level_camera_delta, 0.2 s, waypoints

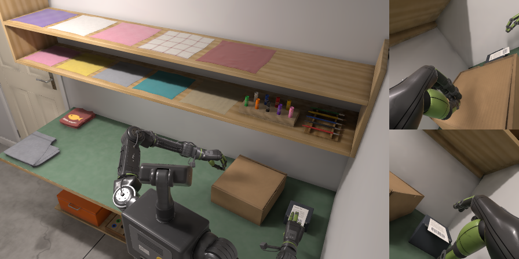R 450 1250 988, 33 63 71, 26 -78 57, 96, tips 15 -12 123, 24 104 125, 6 106 125, -10 40 69, -22 39 60. L 151 1175 1303, 53 85 0, -85 53 -3, 0, tips 13 -41 122, 21 -50 125, 5 -50 125, -12 -51 122, -28 -53 109. Base. Camera 1384, 0 58 82, 100 0 0

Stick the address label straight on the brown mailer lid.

R502504501501500500497t500507502i500496501m500496501r500500497l500500500 L500500500t500498500i500502500m500501500r500499500l500499500 B500500500
